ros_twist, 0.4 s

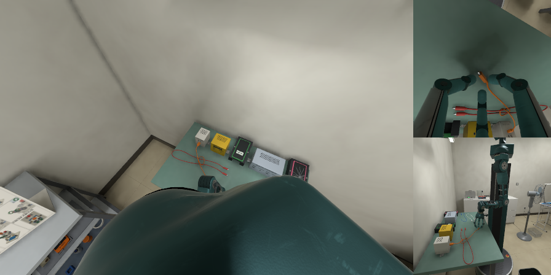R 193 -173 31, 25 -7 -97, 94 27 22, 28, tips 0 -22 152, 19 11 152, -19 11 152. Base. Head -38 57. Camera 85 -43 858, 43 -33 -84, -61 -79 0

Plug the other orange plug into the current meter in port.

twist: {linear: {x: 0.001, y: 0.000, z: -0.028}, angular: {x: 0.00, y: 0.00, z: 0.01}}
gripper: {position: 0.027}
thumb: {thumb_x: 0.000, thumb_y: 0.000, thumb_z: 0.000}
index: {index_x: 0.000, index_y: 0.000, index_z: 0.000}
middle: {middle_x: 0.000, middle_y: 0.000, middle_z: 0.000}
cmd_vel: {linear: {x: 0.000, y: 0.000}, angular: {z: 0.000}}
head: {pan: 0.00, tilt: 0.00}
